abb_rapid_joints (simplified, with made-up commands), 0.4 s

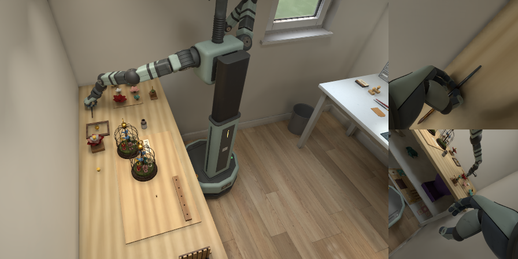R joints 145 34 5 137 -10 -15 -100, 328 -130 156, 0 7 -100, 5 100 7, 37, tips 13 15 104, 20 64 105, 5 65 105, -8 34 55. L joints 45 71 120 45 41 23 -48, 416 720 -3, 9 -2 -100, -23 -97 0, 0, tips 15 -29 90, 16 -46 91, 5 -38 54, -8 -36 48. Torso joints 789. Base. Camera -1012 860 1113, 58 -40 -71, -53 -84 4
T_ROB_R: MoveAbsJ [145.3,34.4,5.3,136.8,-9.5,-14.6,-99.6], v10, fine, tool0;
T_ROB_R: g_MoveTo 36.9;
T_ROB_R: Set_thumb [12.8,14.7,104.1];
T_ROB_R: Set_index [19.8,63.7,105.2];
T_ROB_R: Set_middle [5.4,64.6,104.9];
T_ROB_R: Set_ring [-8.2,33.7,55.3];
T_ROB_L: MoveAbsJ [45.1,71.0,119.7,44.8,40.8,23.0,-47.7], v10, fine, tool0;
T_ROB_L: g_MoveTo 0.0;
T_ROB_L: Set_thumb [14.9,-29.3,90.0];
T_ROB_L: Set_index [16.0,-45.8,91.3];
T_ROB_L: Set_middle [5.5,-37.6,54.0];
T_ROB_L: Set_ring [-8.4,-35.8,48.0];
Set_torso [789.1];
Set_base [0.0,0.0,0.0];

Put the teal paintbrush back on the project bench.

T_ROB_R: g_MoveTo 37.0;
T_ROB_R: Set_thumb [12.4,14.9,104.5];
T_ROB_R: Set_index [20.3,64.4,104.8];
T_ROB_R: Set_ring [-8.2,33.7,55.4];
T_ROB_L: MoveAbsJ [45.1,70.9,119.7,44.7,40.7,23.0,-47.8], v10, fine, tool0;
T_ROB_L: g_MoveTo 15.8;
T_ROB_L: Set_thumb [13.9,-18.3,90.8];
T_ROB_L: Set_index [14.0,-58.9,91.0];
T_ROB_L: Set_middle [5.5,-37.6,59.0];
T_ROB_L: Set_ring [-8.4,-34.8,52.0];
Set_base [0.0,-0.1,0.0];
